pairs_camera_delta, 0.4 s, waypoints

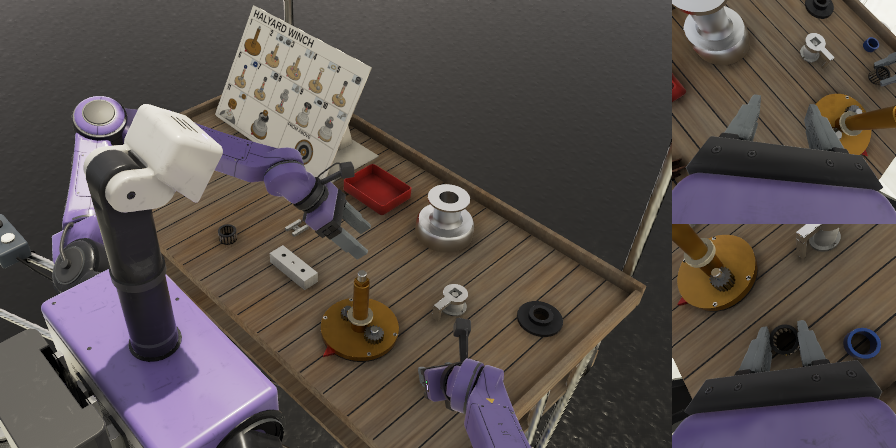R 178 263 1281, -15 9 98, 98 -13 16, 38. L 48 29 1421, 69 59 42, -11 66 -75, 63. Base. Camera 1070, 1 -75 -66

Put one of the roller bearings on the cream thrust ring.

R: position x=-8 y=-29 z=-20 grip=-38 | base forward=+0 left=+0 turn_left=+0.0
